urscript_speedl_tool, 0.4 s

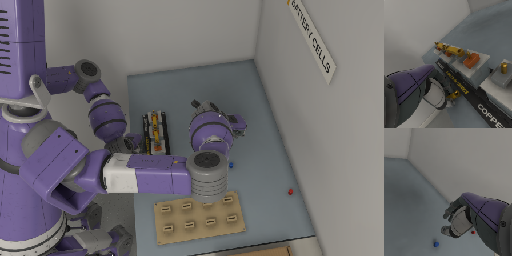R 99 1033 697, 0 100 0, 90 0 43, 18, tips 15 30 125, 24 63 125, 6 63 125, -10 40 66. L -251 1164 710, 0 100 -1, -10 -1 -99, 11, tips 15 -29 125, 23 -56 125, 7 -55 126, -10 -40 66. Base. Camera 1179, -3 82 58, 100 4 0

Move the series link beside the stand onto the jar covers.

speedl(in_tool([0.000, 0.000, 0.000, 0.00, 0.00, 0.00]), a=5) # right
rq_move(208) # right
set_thumb([0.000, 0.000, 0.000]) # right
set_index([0.000, 0.000, 0.000]) # right
set_middle([0.000, 0.000, 0.000]) # right
set_ring([0.000, 0.000, 0.000]) # right
speedl(in_tool([0.000, 0.000, 0.000, 0.00, 0.00, 0.00]), a=5) # left
rq_move(255) # left
set_thumb([0.003, -0.016, -0.008]) # left
set_index([-0.002, 0.008, -0.004]) # left
set_middle([-0.002, 0.006, -0.006]) # left
set_ring([0.000, -0.002, -0.005]) # left
set_base([0.000, 0.000, 0.000])
